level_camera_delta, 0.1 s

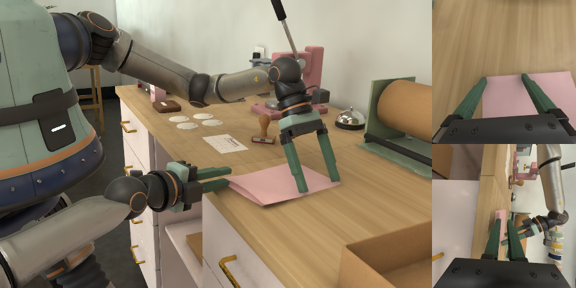R 17 334 720, 68 17 72, 15 -98 9, 14. L 206 344 723, 28 86 -43, -83 0 -55, 80. Camera 1239, 0 35 94, 100 -1 0

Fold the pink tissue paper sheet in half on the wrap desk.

R477490475500500500526 L499496500501500501501
